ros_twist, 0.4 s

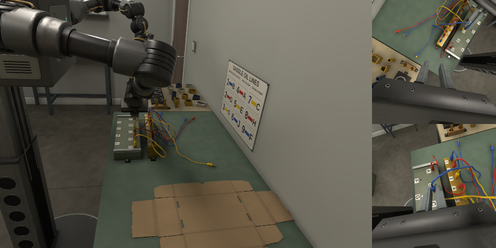R 382 64 1026, -1 71 -71, 100 1 0, 10. L 440 325 1186, 14 -38 -91, -94 -34 0, 25. Base. Camera 381 -971 1496, 21 87 -44, 98 -19 9

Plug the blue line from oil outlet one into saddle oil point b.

right_twist: {linear: {x: 0.001, y: 0.088, z: -0.065}, angular: {x: 0.00, y: 0.00, z: 0.00}}
right_gripper: {position: 0.000}
left_twist: {linear: {x: 0.000, y: 0.000, z: 0.000}, angular: {x: 0.00, y: 0.00, z: 0.00}}
left_gripper: {position: 0.025}
cmd_vel: {linear: {x: 0.000, y: 0.000}, angular: {z: 0.000}}
